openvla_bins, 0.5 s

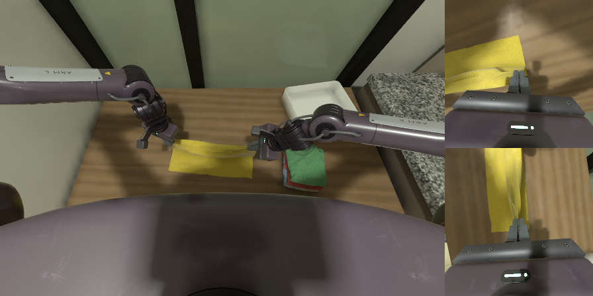R 105 -3 652, -44 14 89, 9 -98 20, 2. L -203 -21 680, 0 44 90, -91 -36 18, 1. Base. Head 0 64. Camera 721, 0 -43 -90

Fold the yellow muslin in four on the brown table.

130 87 135 123 112 131 3 130 94 135 128 136 144 0 128 128 128 128 128
